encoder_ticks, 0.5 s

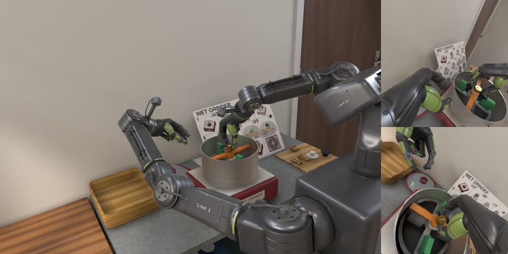R joints 123 15 -110 90 88 -70 76, 536 -5 224, -3 1 -100, 100 0 -3, 23, tips 15 27 124, 24 64 125, 6 65 125, -10 43 56, -22 42 50. L joints 82 20 -28 40 90 -94 1, 616 137 262, -41 -62 -67, -84 55 0, 27, tips 15 -26 124, 24 -67 126, 6 -67 125, -10 -40 66, -21 -39 60. Torso joints 314. Base. Camera -290 590 748, 81 -43 -40, -50 -86 -8
3450,2220,802,3073,3048,1257,2912,23,15,27,124,24,64,125,6,65,125,-10,43,56,-22,42,50,2981,2273,1731,2503,3068,983,2061,27,15,-26,124,24,-67,126,6,-67,125,-10,-40,66,-21,-39,60,314,0,0,2048

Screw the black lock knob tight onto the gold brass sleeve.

3482,2382,807,3145,3072,1272,2762,47,15,15,124,24,77,125,6,78,125,-10,39,62,-21,40,58,2983,2273,1731,2501,3067,982,2061,27,15,-26,124,24,-68,126,6,-67,125,-10,-40,65,-21,-39,60,313,0,0,2048
